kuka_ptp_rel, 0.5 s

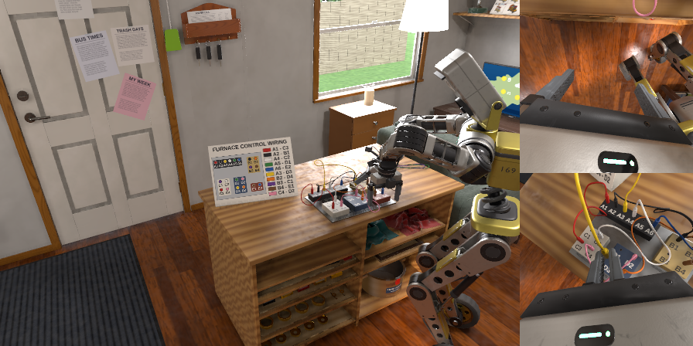R joints 79 14 -96 107 33 -83 90, 478 34 151, 68 11 -72, 16 -99 0, 11. L joints -49 137 39 130 -78 57 -155, 331 190 170, 0 0 -100, -72 -70 0, 110. Torso joints 359. Base. Camera 78 1572 990, 46 -77 -45, -87 -49 -5

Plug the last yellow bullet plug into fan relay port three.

R: PTP_REL {A1 -7.35, A2 -1.72, A3 -4.73, A4 -5.88, A5 -9.30, A6 4.18, A7 3.37}
R: GRIP(0.0)
L: PTP_REL {A1 0.09, A2 -0.06, A3 0.02, A4 -0.01, A5 0.11, A6 0.07, A7 -0.10}
